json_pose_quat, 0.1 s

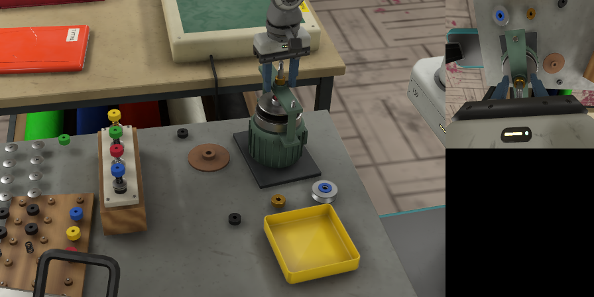R 551 35 208, -1 1 -100, 100 9 -1, 47. Base. Camera 920 1184 1020, -16 -75 -64, -98 21 0
{"arm": {"position": [0.551, 0.035, 0.208], "rotation": [0.005, -0.675, -0.738, 0.000], "gripper": 0.047}, "base": [0.000, 0.000, 0.000]}

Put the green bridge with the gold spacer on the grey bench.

{"arm": {"position": [0.551, 0.035, 0.204], "rotation": [0.004, -0.675, -0.738, -0.001]}}
